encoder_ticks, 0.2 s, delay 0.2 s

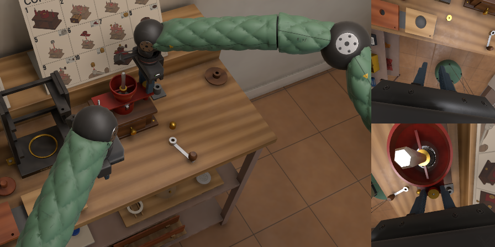R joints 117 -8 -123 65 -49 72 140, 837 272 935, 0 0 -100, 99 16 0, 35. L joints 133 87 -107 126 107 -110 48, 508 508 1062, 0 0 -100, 12 -99 0, 30. Torso joints 514. Camera -17 624 2065, 49 -30 -82, -36 -93 12
3374,1952,647,2790,1491,2863,3639,35,3559,3039,835,3477,3261,800,2596,30,514

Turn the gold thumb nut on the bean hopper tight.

3326,1980,730,2792,1394,2908,3095,35,3559,3038,835,3477,3262,800,2596,30,514
